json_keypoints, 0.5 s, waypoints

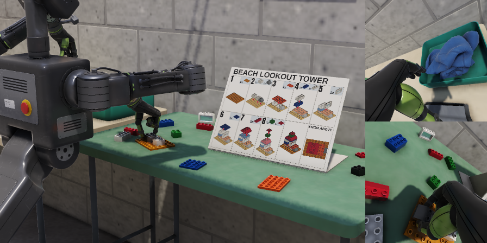R 430 -44 25, 1 -1 -100, 94 -34 2, 14, tips 15 27 124, 15 67 125, 6 45 62, -10 43 56, -22 42 51. L 450 415 249, 0 0 -100, -92 -39 0, 96, tips 15 12 123, 21 -106 124, 4 -106 125, -13 -107 122, -28 -104 102. Base. Camera -941 -1349 564, 74 62 -25, 64 -77 -1
{"right": {"points": [429.0, -43.1, 144.5, 414.3, -38.6, 24.3, 446.5, -50.4, 24.8], "thumb": [15.5, 27.0, 123.7], "index": [14.6, 67.3, 125.1], "middle": [6.3, 45.4, 62.3], "ring": [-10.1, 43.1, 55.6], "little": [-22.1, 42.1, 50.6]}, "left": {"points": [449.9, 414.3, 369.4, 396.9, 391.8, 249.2, 503.6, 437.2, 249.6], "thumb": [15.0, 12.0, 123.1], "index": [21.1, -105.7, 124.2], "middle": [4.0, -106.2, 125.3], "ring": [-12.5, -106.9, 121.5], "little": [-28.1, -104.4, 102.2]}, "base": [0.0, 0.0, 0.000]}

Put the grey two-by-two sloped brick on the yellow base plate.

{"right": {"points": [425.5, -43.3, 128.7, 415.9, -41.3, 8.7, 435.0, -48.3, 8.8], "thumb": [17.3, 51.2, 115.7], "index": [18.6, 42.7, 116.7], "middle": [6.3, 44.6, 62.9], "ring": [-10.2, 43.3, 55.5], "little": [-21.5, 41.6, 51.0]}, "left": {"points": [449.4, 414.3, 369.7, 396.3, 391.8, 249.6, 503.0, 437.2, 249.9]}}
